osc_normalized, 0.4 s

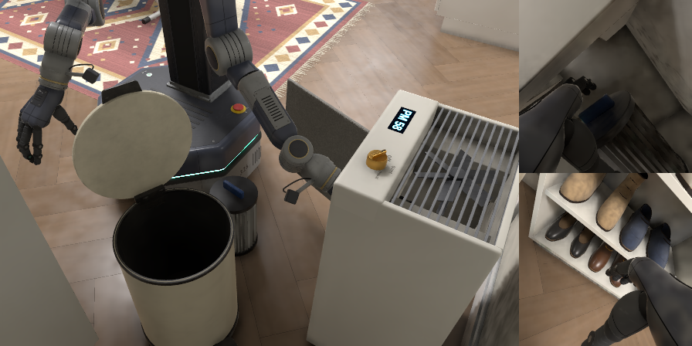R 427 11 393, 0 0 -100, 100 0 0, 96, tips 15 -12 123, 21 106 124, 4 106 125, -13 107 122, -28 104 102. L 210 726 320, -1 55 -84, 1 -84 -55, 96, tips 15 36 106, 21 -130 107, 4 -130 108, -13 -131 105, -30 -123 86. Camera 851 824 1076, -61 -37 -70, -53 85 1

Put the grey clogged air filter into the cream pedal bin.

[0.000, 0.000, 0.000, 0.000, 0.000, 0.000, -1.00, 0.000, 0.000, 0.000, 0.000, 0.000, 0.000, 0.000, 0.000, 0.000, 0.000, 0.000, 0.000, 0.000, 0.000, 0.000, -0.001, 0.026, 0.001, 0.000, 0.000, 0.000, -1.00, -0.004, -0.009, 0.009, 0.000, 0.011, 0.009, 0.000, 0.015, 0.015, 0.000, 0.013, 0.013, 0.009, 0.022, 0.025]
